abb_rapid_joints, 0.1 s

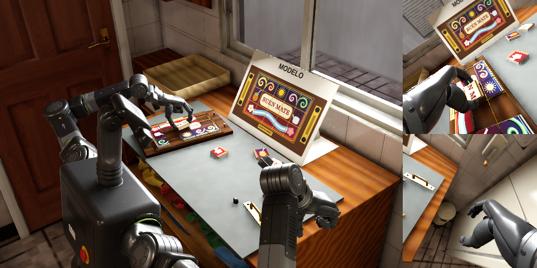R joints 149 83 -99 121 -93 95 -133, 412 -380 1035, 0 0 -100, 98 -20 0, 58, tips 15 10 125, 24 83 125, 7 83 126, -10 40 66, -22 39 60. L joints 137 88 -111 113 93 -57 19, 491 369 944, 11 -20 -97, -97 17 -15, 43, tips 15 -18 124, 23 -76 125, 7 -76 125, -10 -43 56, -22 -42 51. Torso joints 164. Base. Camera -189 -882 1811, 44 72 -54, 83 -56 -7
T_ROB_R: MoveAbsJ [148.8,82.6,-99.0,120.8,-93.0,95.4,-132.8], vmax, fine, tool0;
T_ROB_R: g_MoveTo 58.0;
T_ROB_R: Set_thumb [14.6,10.1,124.6];
T_ROB_R: Set_index [23.6,83.0,125.5];
T_ROB_R: Set_middle [6.8,83.2,125.6];
T_ROB_R: Set_ring [-9.9,40.2,65.9];
T_ROB_R: Set_little [-21.6,38.6,59.8];
T_ROB_L: MoveAbsJ [137.2,87.6,-111.3,112.6,93.4,-56.6,19.0], vmax, fine, tool0;
T_ROB_L: g_MoveTo 43.3;
T_ROB_L: Set_thumb [15.3,-17.8,124.2];
T_ROB_L: Set_index [23.4,-76.2,125.2];
T_ROB_L: Set_middle [6.5,-76.2,125.3];
T_ROB_L: Set_ring [-10.1,-43.4,55.5];
T_ROB_L: Set_little [-21.8,-42.1,50.7];
Set_torso [164.0];
Set_base [0.0,0.0,0.0];

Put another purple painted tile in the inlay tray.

T_ROB_R: g_MoveTo 58.2;
T_ROB_R: Set_thumb [14.6,10.2,124.6];
T_ROB_R: Set_index [23.6,83.2,125.5];
T_ROB_R: Set_middle [6.8,83.8,125.6];
T_ROB_R: Set_ring [-9.9,40.2,65.8];
T_ROB_R: Set_little [-21.4,38.6,59.8];
T_ROB_L: MoveAbsJ [137.0,87.7,-111.4,112.9,93.1,-56.4,19.2], vmax, fine, tool0;
T_ROB_L: g_MoveTo 28.4;
T_ROB_L: Set_thumb [16.0,-30.4,122.3];
T_ROB_L: Set_index [22.8,-69.6,124.4];
T_ROB_L: Set_middle [6.3,-69.6,123.2];
T_ROB_L: Set_ring [-10.4,-42.8,55.6];
T_ROB_L: Set_little [-21.3,-41.6,51.5];
Set_base [0.0,0.2,0.0];
